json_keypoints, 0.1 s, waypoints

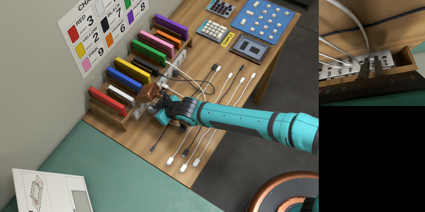R 793 -19 40, 75 -4 -65, 6 100 0, 15. Camera 380 472 1199, 30 -39 -87, -86 -51 -6
{"arm": {"points": [702.2, -14.2, 118.3, 791.8, -36.6, 39.7, 793.8, -1.9, 39.8]}}

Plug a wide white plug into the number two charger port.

{"arm": {"points": [710.7, -15.0, 118.8, 799.2, -30.2, 38.5, 800.5, -10.3, 38.6]}}
